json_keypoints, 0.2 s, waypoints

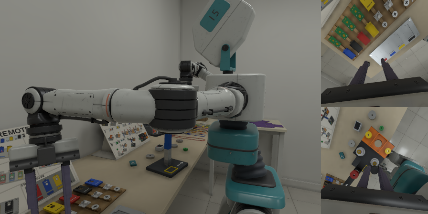R 278 -71 257, 1 4 -100, -96 -29 -2, 30. L 388 600 137, -15 9 -98, -59 -81 1, 50. Base. Camera 13 863 429, 39 -91 -12, -92 -39 0
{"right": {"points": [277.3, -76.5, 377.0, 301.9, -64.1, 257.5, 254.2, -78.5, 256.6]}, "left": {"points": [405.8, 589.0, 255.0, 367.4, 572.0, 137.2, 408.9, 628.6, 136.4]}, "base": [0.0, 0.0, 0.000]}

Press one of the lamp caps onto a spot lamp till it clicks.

{"right": {"points": [277.6, -76.3, 376.9, 287.8, -68.3, 257.2, 268.6, -74.1, 256.8]}, "left": {"points": [396.0, 669.2, 211.2, 365.6, 638.8, 93.8, 377.2, 708.0, 93.9]}}
